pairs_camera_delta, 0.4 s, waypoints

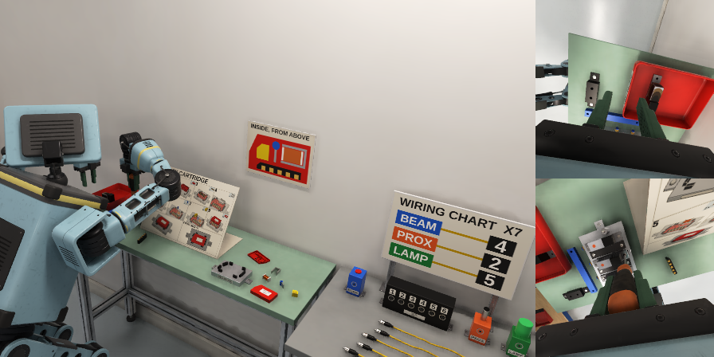R -588 34 1838, -7 92 40, 81 28 -51, 29. L -839 18 1968, -6 92 40, 50 -32 81, 40. Base. Camera 979, 6 -92 -40

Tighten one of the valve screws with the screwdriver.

R: position x=-1 y=+3 z=+1 rotation rx=-3.3 ry=+51.2 rz=+23.0 grip=-29 | L: position x=+0 y=+0 z=+0 rotation rx=-0.1 ry=+0.0 rz=+0.1 | base forward=+0 left=+0 turn_left=+0.0
